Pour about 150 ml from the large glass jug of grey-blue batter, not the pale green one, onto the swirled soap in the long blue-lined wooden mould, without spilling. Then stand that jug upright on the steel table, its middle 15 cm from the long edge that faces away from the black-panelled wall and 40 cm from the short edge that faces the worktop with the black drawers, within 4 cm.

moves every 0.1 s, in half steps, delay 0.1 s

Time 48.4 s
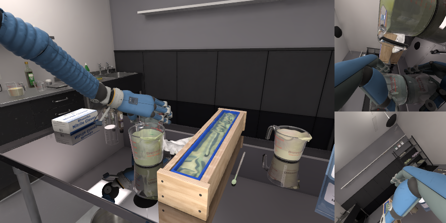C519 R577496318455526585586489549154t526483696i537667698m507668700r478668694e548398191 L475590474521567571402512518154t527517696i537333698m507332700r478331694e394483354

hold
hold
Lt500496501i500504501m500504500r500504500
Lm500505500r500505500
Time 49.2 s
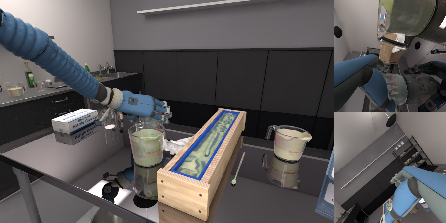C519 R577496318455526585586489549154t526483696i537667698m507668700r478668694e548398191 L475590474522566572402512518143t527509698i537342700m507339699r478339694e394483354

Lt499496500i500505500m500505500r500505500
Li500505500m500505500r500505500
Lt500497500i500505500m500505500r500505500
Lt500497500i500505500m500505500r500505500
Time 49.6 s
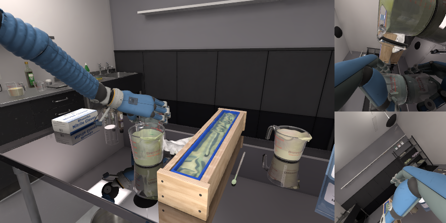C519 R577496318455526585586489549154t526483696i537667698m507668700r478668694e548398191 L475590474522566572402512518131t526504698i537348700m507346699r478345694e394483354

Lt500497500i500505500m500505500r500505500
Lt500497500i500505500m500505500r500501500
Lt500497500i500505500m500505500
Lt500497500i500505500m500505500
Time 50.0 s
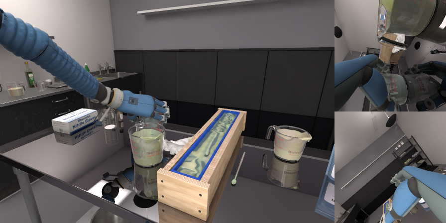C519 R577496318455526585586489549154t526483696i537667698m507668700r478668694e548398191 L476590474522566572402512518121t526500698i537354700m507352699r478348693e394483354

Lt500502500i500505500m499500500
Li500505500
Lt500501500i501500500
Lt500490500i500504500m500503500r500502500
Lt501481501i500509500m501506500r500503500
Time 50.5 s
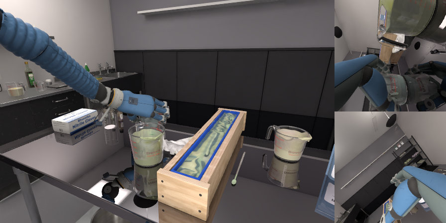C519 R577496318455526585586489549154t526483696i537667698m507668700r478668694e548398191 L476590474522566572402512518120t526501698i537359700m506352699r478348693e394483354

Lt501475501i499513500m501508500r500504501
Lt501477501r500505501
Lt500476500i500514500m500509499
Lr500504500
hold
Lm500508500
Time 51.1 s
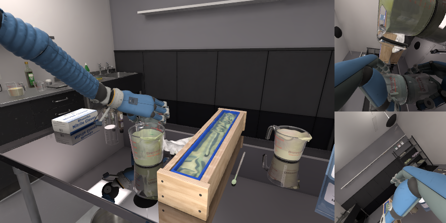C519 R577496318455526585586489549154t526483696i537667698m507668700r478668694e548398191 L475590474522566572402512518114t527497698i537360700m507354699r478350694e394483354

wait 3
L493494493
L491492491
L491490491
hold
hold
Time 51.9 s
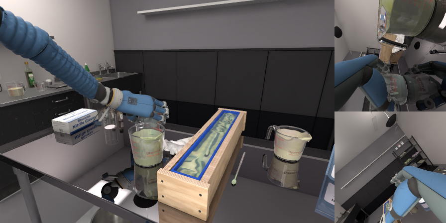C519 R577496318455526585586489549154t526483696i537667698m507668700r478668694e548398191 L475590473521566572402512518114t527497698i537360700m507354699r478350694e394482354

L495488493
L495482493
L495468493
L493452493
L485434488500504500500
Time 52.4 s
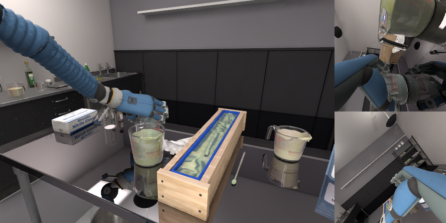C519 R577496318455526585586489549154t526483696i537667698m507668700r478668694e548398191 L474589473521567571402512518114t529497698i538360700m507354700r478351694e394480354

L470420477500510500500t495476500r500503500
L447418465500518500500
L430422457500526500500
L416440452498532502500
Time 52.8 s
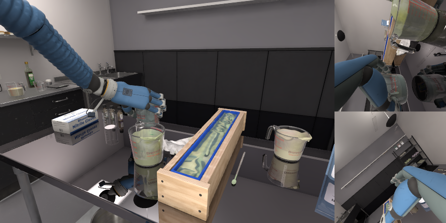C519 R577496318455526585586489549154t526483696i537667698m507668700r478668694e548398191 L471578470526566571404512524114t529497698i538360700m507354700r478351694e395465354

L412458451498536502500
L412474451498540502500
L414486453498542502500t494476500r501503500
L416490454498542502500
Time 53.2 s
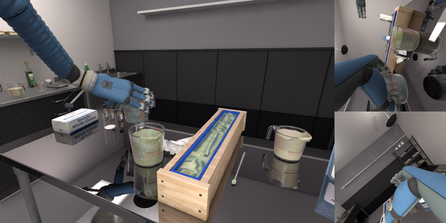C519 R577496318455526585586489549154t526483696i537667698m507668700r478668694e548398191 L457570461540566564411512544114t529497698i538360700m507354700r478351694e388454356

L416494456498542502500
L418494456498542500500
L418494456498544500500
L418496456498544500500
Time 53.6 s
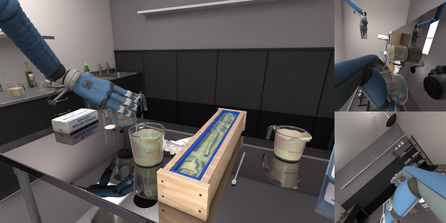C519 R577496318455526585586489549154t526483696i537667698m507668700r478668694e548399191 L443569452556566550426512566114t528497698i538360700m507354700r479350694e380457361

L418498456500542500500
L420506456500540500500
L420518454500538500500
L422534452500536500500
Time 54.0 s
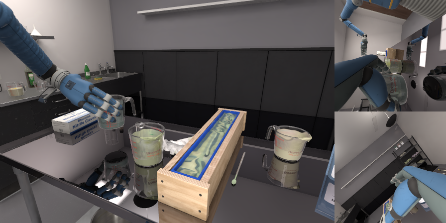C519 R577496318455526585586489549154t526483696i537667698m507668700r478668694e548399191 L430570443567566533447512584114t528497698i538360700m507354700r479350694e372463365

L424548454500532500500t494475500
L436556460500524498500
L449554469500518498500
L468546479500510498500
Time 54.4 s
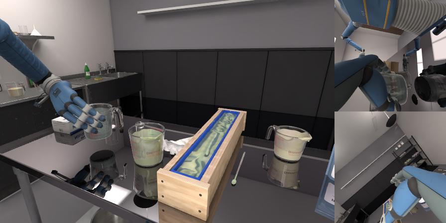C519 R577496318455526585586489549154t526483696i537667698m507668700r478668694e548399191 L417579435572567518466512593114t527497698i538360700m507354700r479350693e365475368

L481536486
L493526491500500500500
L495518493
L496508496
